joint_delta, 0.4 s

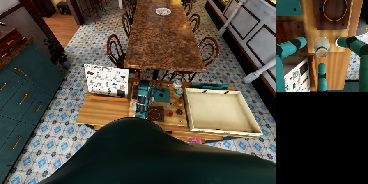R joints 19 11 113 -18 -88 -157, 444 -163 239, 0 0 -100, -67 74 0, 70, tips 0 -44 153, 37 22 152, -37 22 152. Torso joints 826. Base. Head -11 59. Camera 95 -13 926, 51 -10 -85, -19 -98 0

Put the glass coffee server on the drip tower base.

R468488486497524512501t500500500i500500501m500500501 B500500500
